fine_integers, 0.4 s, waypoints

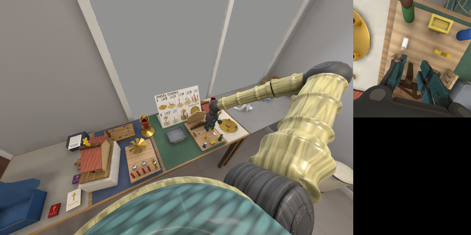R 527 -591 61, -1 0 -100, 10 100 0, 36. Base. Camera 120 -42 826, 60 -35 -72, -50 -86 0
52746,-59096,6137,-1495,-31326,22,3597,0,0,0

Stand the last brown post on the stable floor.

52765,-59169,6171,-1493,-31327,26,0,2,0,3
